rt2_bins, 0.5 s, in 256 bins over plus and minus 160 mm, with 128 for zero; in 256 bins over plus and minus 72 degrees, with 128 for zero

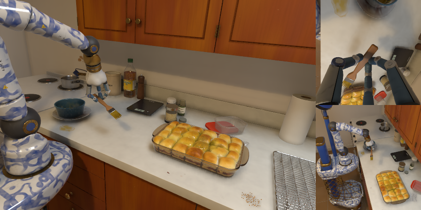R 389 -38 169, 31 13 -94, 93 -24 28, 11, tips 0 -22 147, 5 5 145, -9 5 144. Camera -255 -658 486, 83 41 -37, 46 -88 7

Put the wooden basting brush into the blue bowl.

0 141 182 132 134 131 124 255 128 128 128 129 129 129 128 128 128
